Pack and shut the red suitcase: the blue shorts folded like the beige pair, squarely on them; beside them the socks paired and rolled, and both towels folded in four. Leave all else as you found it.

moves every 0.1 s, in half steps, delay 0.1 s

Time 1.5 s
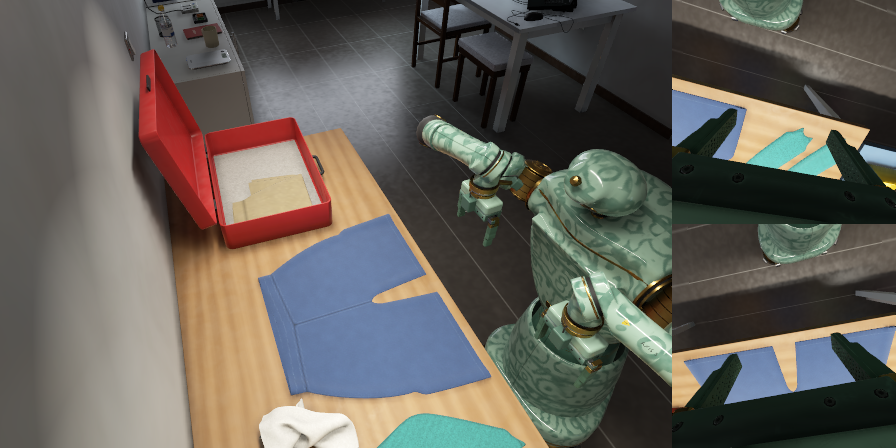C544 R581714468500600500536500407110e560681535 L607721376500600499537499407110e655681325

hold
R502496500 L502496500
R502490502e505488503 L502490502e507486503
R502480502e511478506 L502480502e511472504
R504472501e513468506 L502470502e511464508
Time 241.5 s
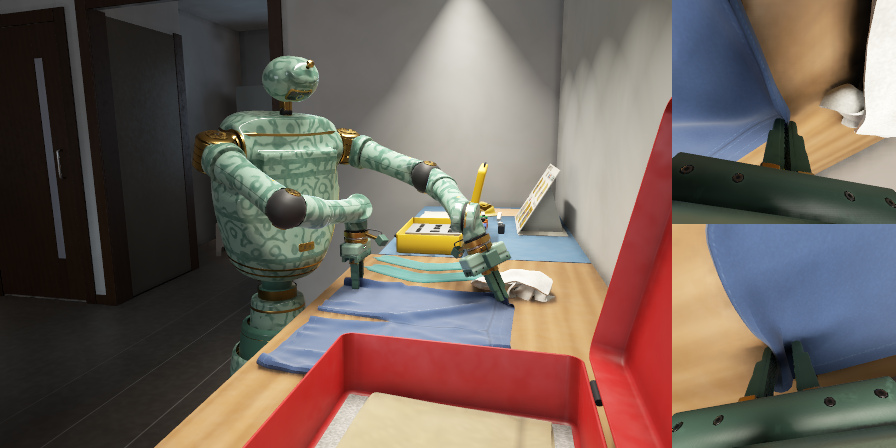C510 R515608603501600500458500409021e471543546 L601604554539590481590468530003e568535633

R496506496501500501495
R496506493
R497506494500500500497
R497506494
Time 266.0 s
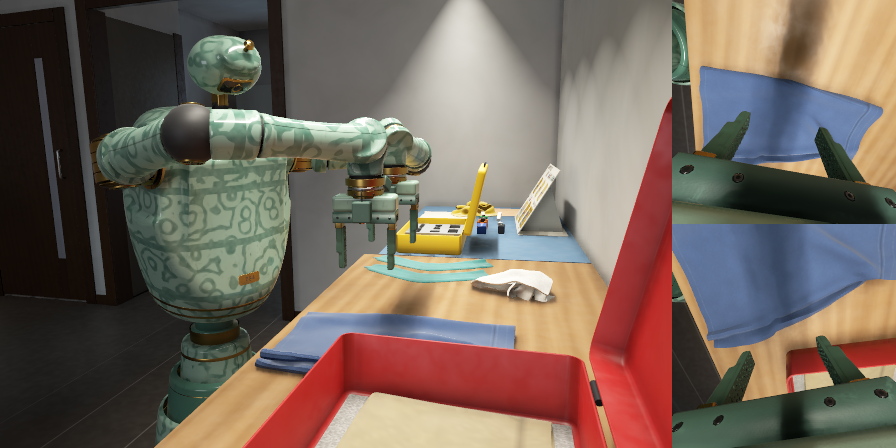C510 R511562477500600500597500475077e443500454 L530563529501600500594499466080e553519596

R488568486501478499500 L495566509498500496500
R488568489501476499503 L497566509498500496500
R490568488500476500500e493544493 L496568507
R493566487500478500495 L497568506497500497500
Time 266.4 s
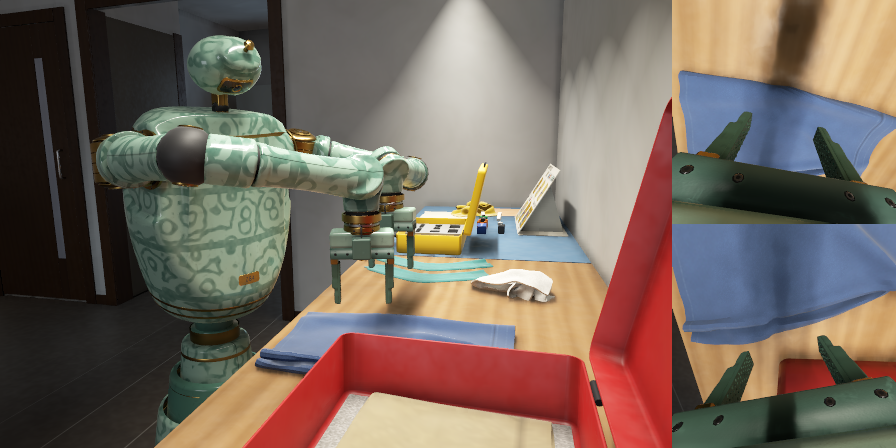C510 R509577474500600500600500493080e442508452 L529578530504600499594496466076e551529598

R494564492500488500500 L499562504
R496560496 L497558503499500499503
R497558500 L497556500
R499558499 L500556500500500500496
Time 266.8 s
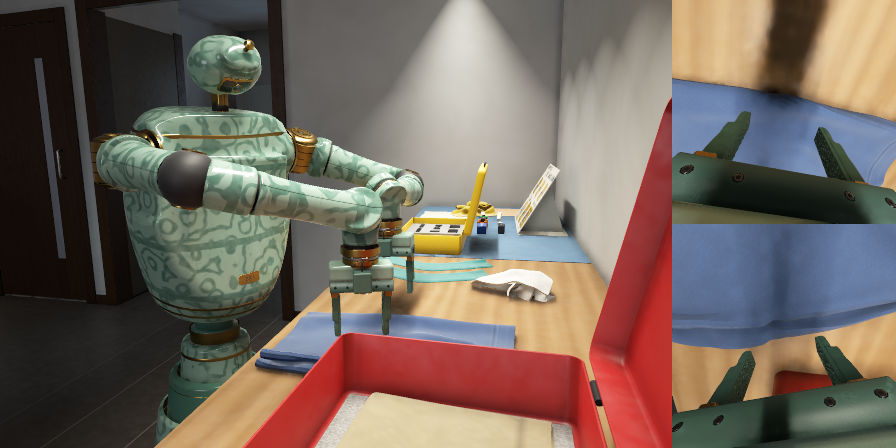C510 R508591472500600500600500500075e441517452 L529591531505600499594495466079e548538600

R499558499 L500556500e483540506
R499554499 L500552500
R500532500 L499532501499500499500
R499510501
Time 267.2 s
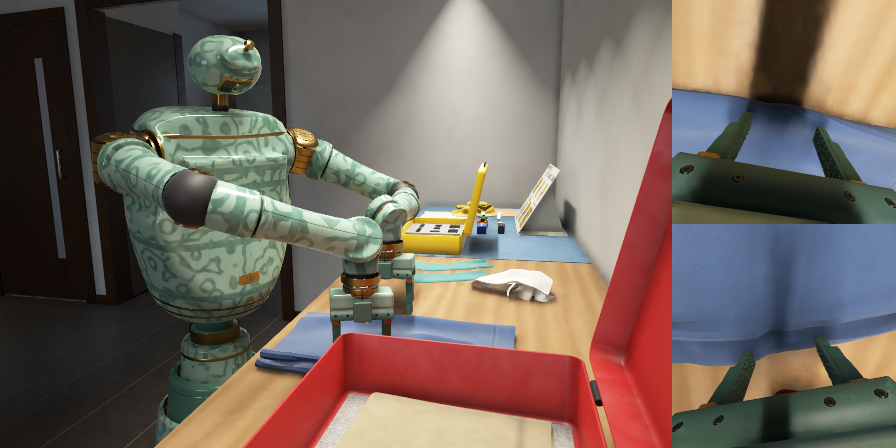C510 R508604471499600500600501500075e442525454 L529603531504600499594496466075e545546601

hold
hold
hold
hold
R500502500 L500504500
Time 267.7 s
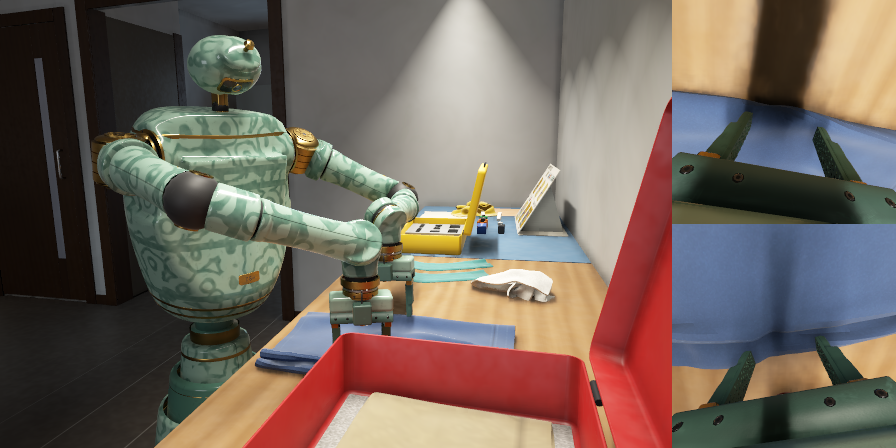C510 R508604472500600500600500500075e442526454 L529603531505600499594495466075e545547602

R500506500 L500508500
R500510500 L499510499
R500510500 L499510501
R499508501 L499510501
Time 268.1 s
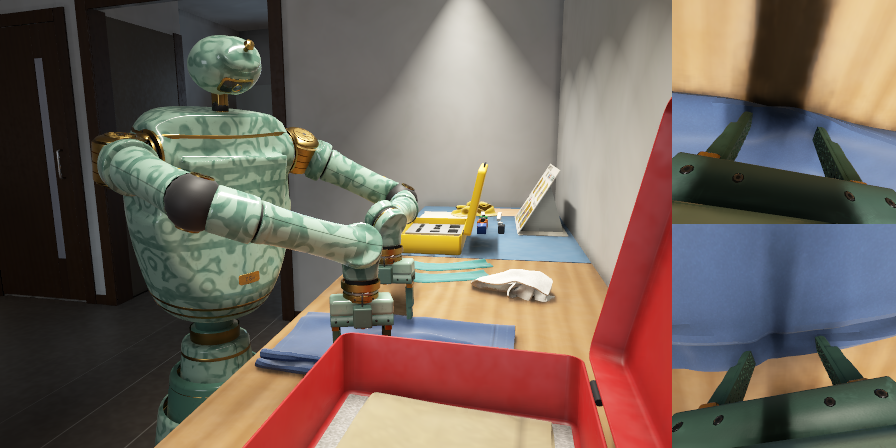C510 R508606471500600500600500500075e442526454 L529605531505600499594495466075e544548602

R499508501 L499512501
R499508501 L500512500
R500510500 L500510500
R500510500 L500510500
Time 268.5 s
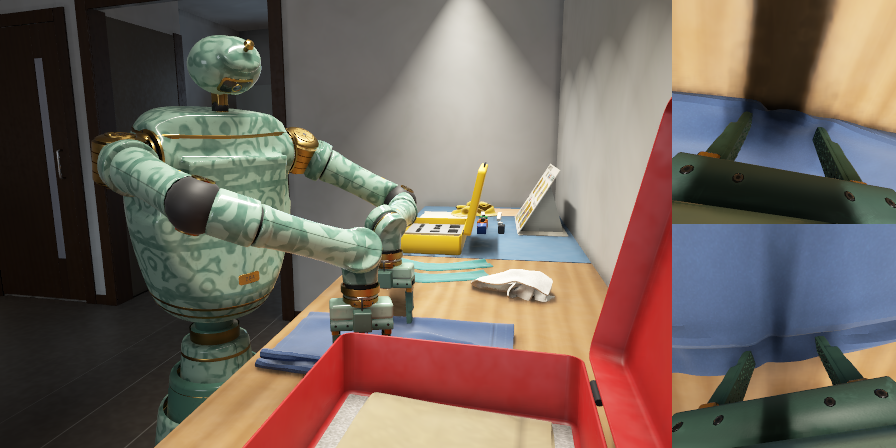C510 R508607472500600500600500500075e442528455 L529608531505600499594495466075e544549602

R499508501 L499510501
R499510501 L499508501
hold
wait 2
R499508501500498500495 L499506501500500500495
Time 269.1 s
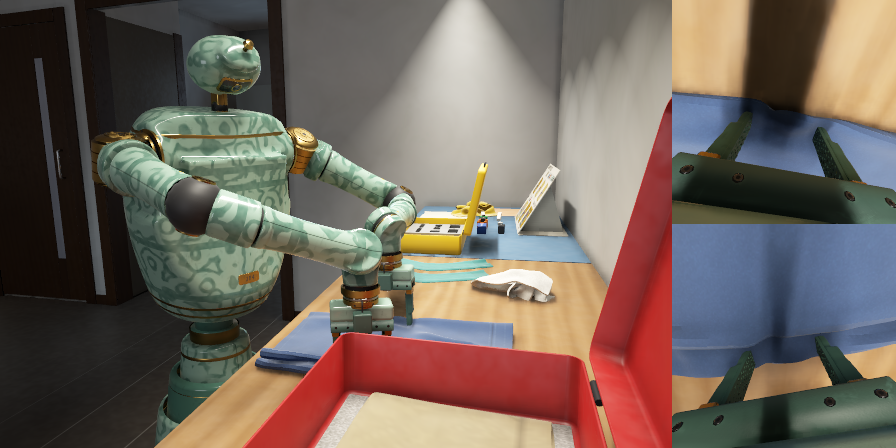C510 R508608471500600500600500500075e443528455 L529608531505600498594495466075e543550602

hold
L500506500500500500497
hold
R499508501500500500495 L500506500500500500497
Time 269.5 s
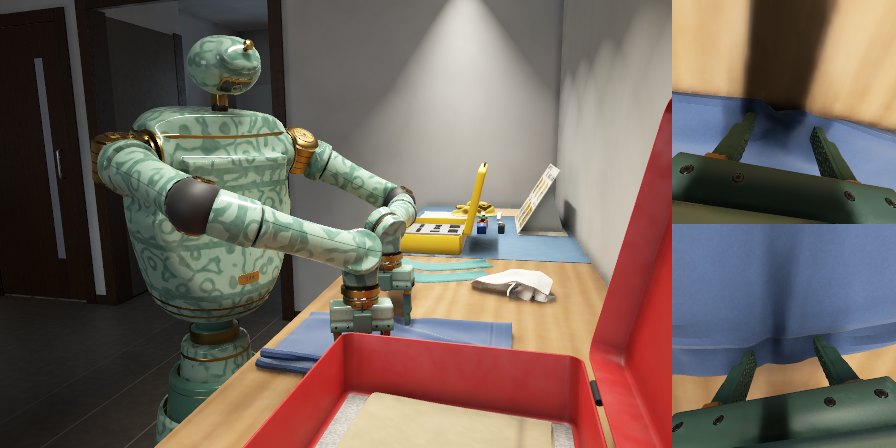C510 R508608472500600500600500501070e443528455 L529609531505600498594495466067e543550602

hold
R500508500500500500497 L501506501500500500497
hold
R497508500501500501496 L500506500501500499497
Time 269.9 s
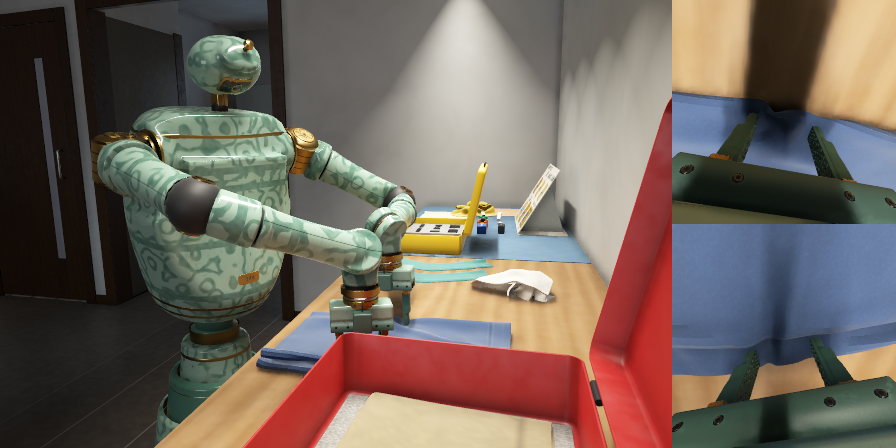C510 R508608472500600499600500500063e443528455 L529609531504600498594495466062e543550602

hold
R497508500500500500500 L500506500500500500497
hold
R500508500500500500495 L500506500499500499497
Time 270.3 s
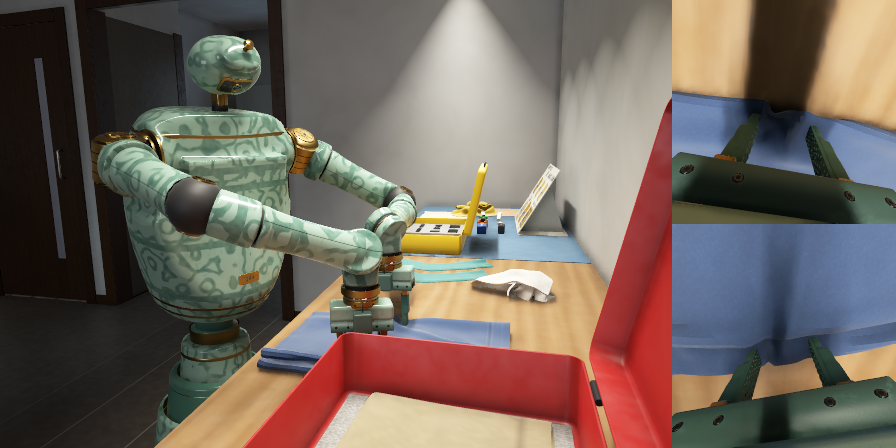C510 R508608472500600500600500500059e443528455 L529609531504600499594495466057e543550601

hold
R500508500500500500497 L500506500500500500497
hold
R497508500500500500496 L501506501500500500496
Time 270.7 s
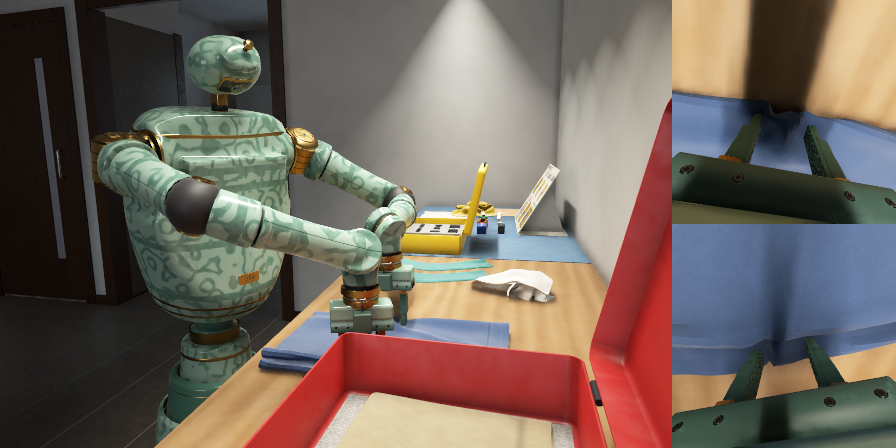C510 R508608472500600500600500500052e443528455 L529609531505600499594495466052e543550602

hold
R499508499500500500495 L500506500500500500495
hold
R500508500500500500497 L499506501500500500497
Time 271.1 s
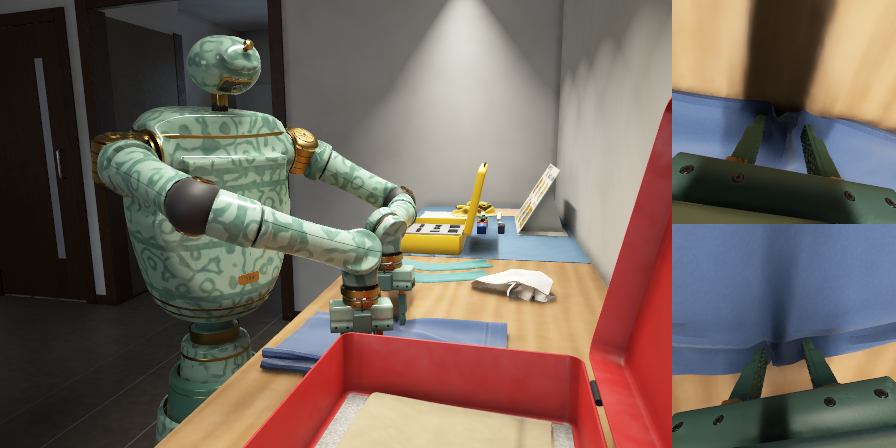C510 R508608472500600500600500500044e442528455 L529609531504600498594495466044e543550602

hold
hold
R497508500500500500496 L500506500500500500496
hold
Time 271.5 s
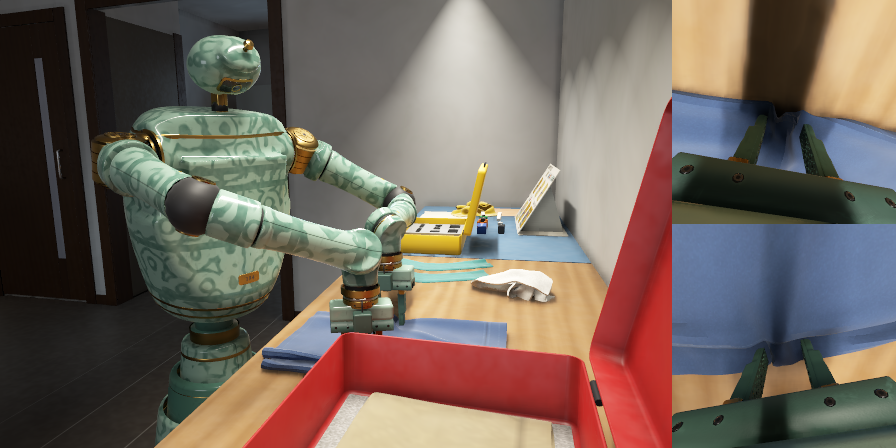C510 R508608472500600500600500500041e443528455 L529609531505600498594495466041e543550602

hold
hold
R500508500500500500495 L499506501500500500494
hold
R500508500500500500497
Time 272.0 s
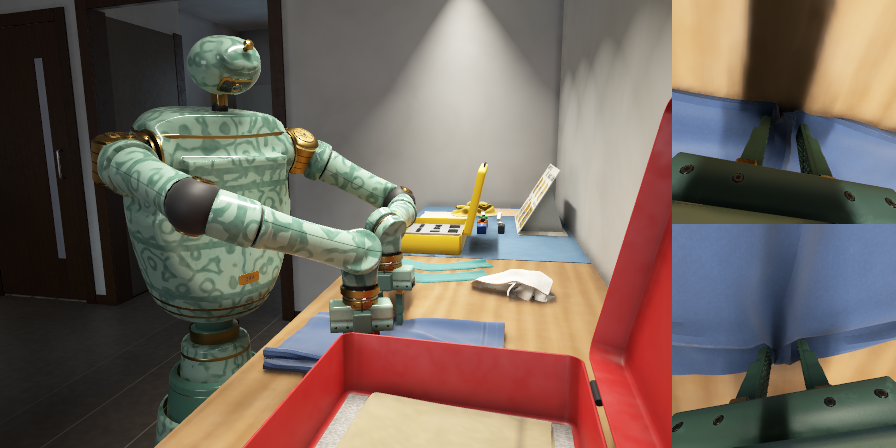C510 R508608472500600500600500500033e442528455 L529609531505600498594495466032e543550602

hold
R497508500500500500496 L499506501501500501495
hold
L500506500500500500497
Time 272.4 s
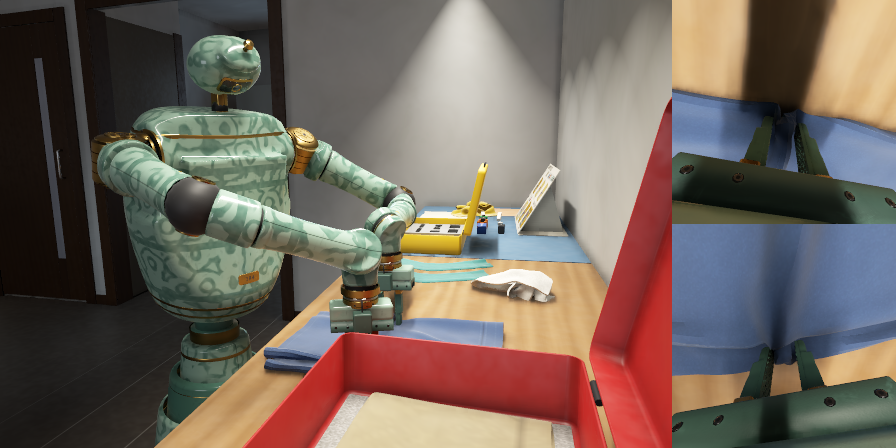C510 R508608472500600500600500500027e442528455 L529609531505600498594495466028e543550602

hold
R499508499501500501494 L499504501501500501496
hold
hold
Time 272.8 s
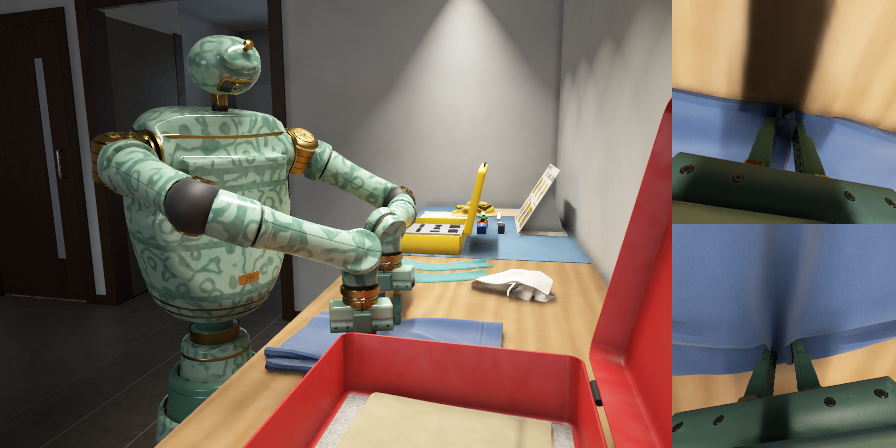C510 R508608472500600500600500500022e442528455 L529609531505600498594495466022e543550602

hold
R500508500500500500494 L499506501500498500494
hold
hold
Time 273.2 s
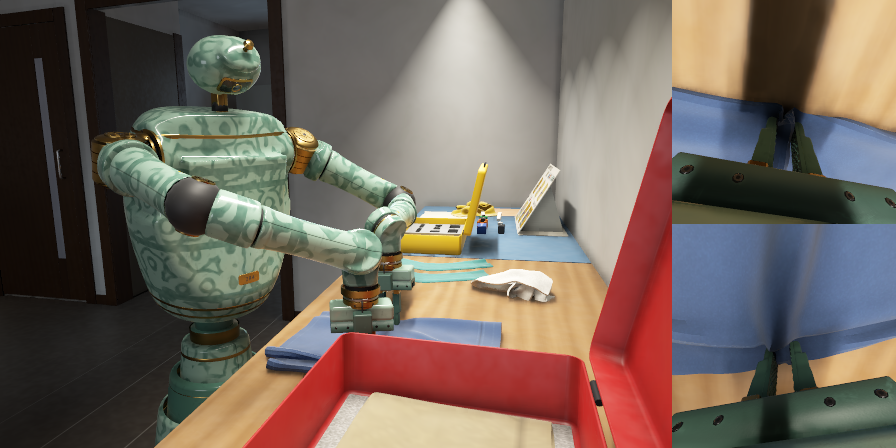C510 R508608472500600500600500500017e442528455 L529608531505600498594495466018e543550602

hold
R497508500499500501494 L500506503501500501493
hold
hold
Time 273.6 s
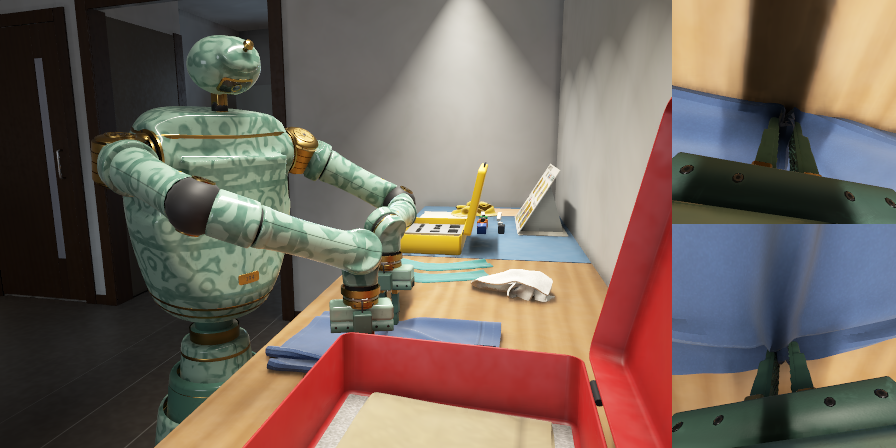C510 R508608472500600500600500500013e443528455 L529608531505600498594495466013e543550602

R499508501500500500500
R499508501500500500495 L500506500501500499495
hold
hold
hold
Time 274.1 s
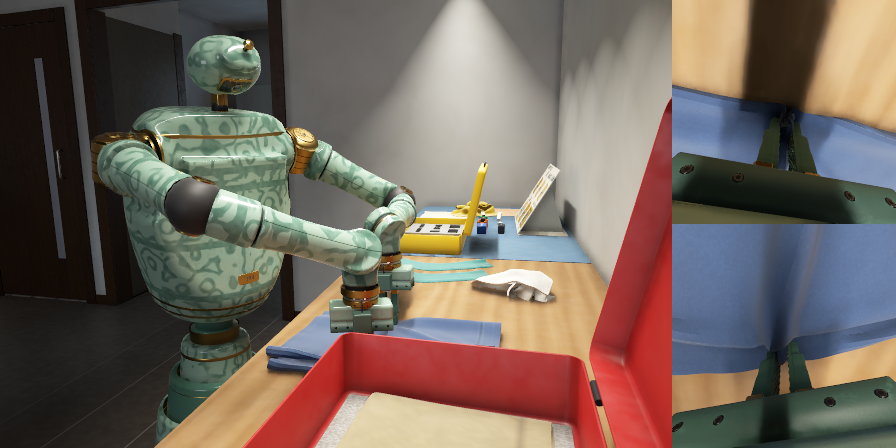C510 R508608472500600500600500500011e443528455 L529608531506600498594494466011e543550602

R500508500500500500494 L501506501501500501494
L501506501501500501494
L500506500500500500495
L500506500500500500495
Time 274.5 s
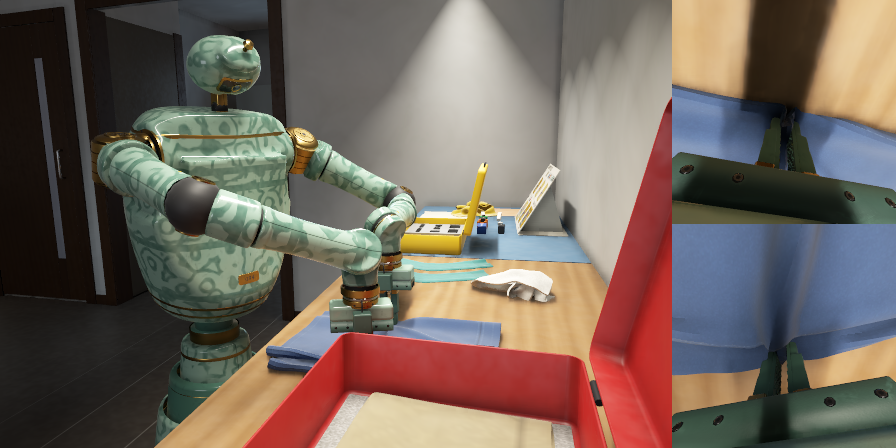C510 R508608472500600500600500500009e442528455 L529608531505600499594495466010e543550601

L501506501500500500495
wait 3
R500502500500502500500 L500500500
R500494500500506500500 L500492500
R499488501500508500500 L500488500
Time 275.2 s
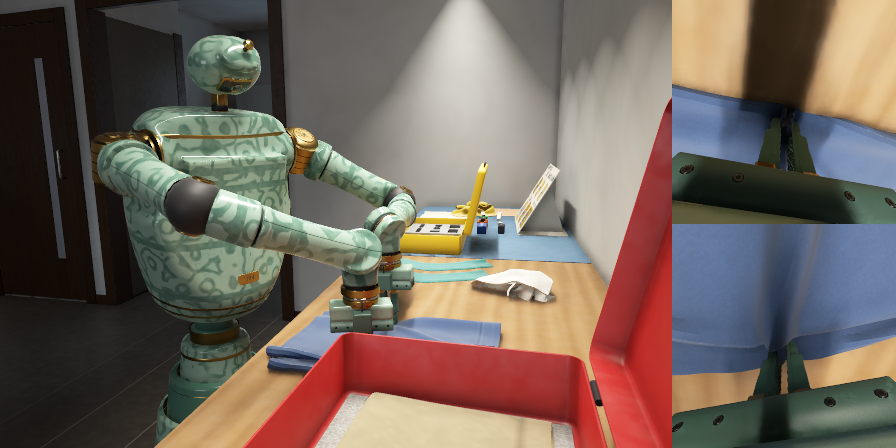C510 R508608472500600500600500500008e442528455 L529608531506600498594494466008e543549602

R497482500500508500500 L499484501
R499480499500506500500 L499482501
R500480500500506500500 L500482500
R500482500500506500500 L500482500
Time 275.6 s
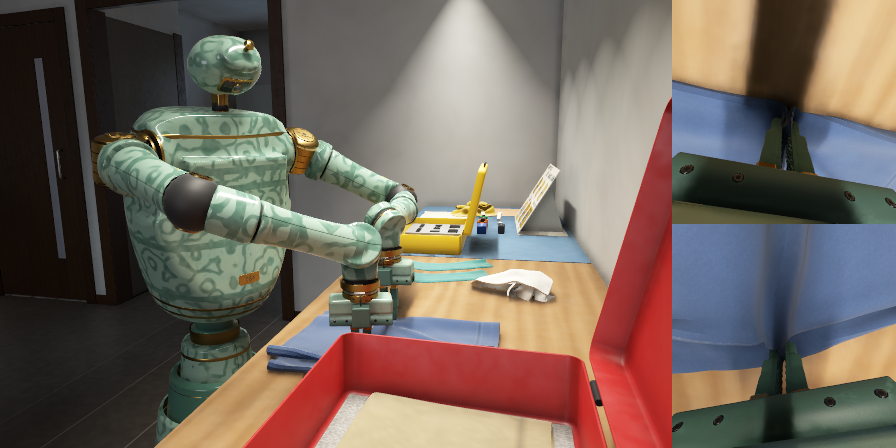C510 R508604472500600500600500494006e442526454 L529605531505600499594494466008e544548601

R500480500500508500490 L500480500
R499474501500506500500 L499474501501502501500
R499468501499504501500 L499468501
R500466500499504501500 L499464501500500503500
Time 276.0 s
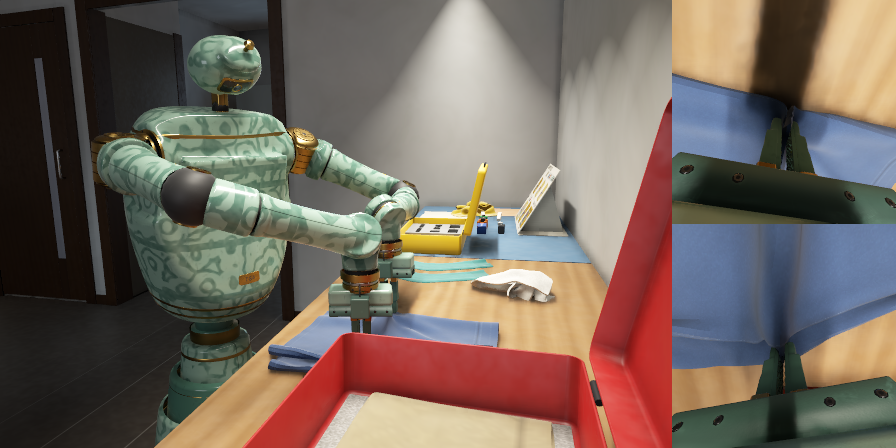C510 R508600472500600500599500489005e442523453 L529601531505600499594495466007e546545601

R500466500500506500500 L499466501
R499466499 L500466500
R497466500500504500500 L500464500501500501500
R500466500500506500500 L499464501
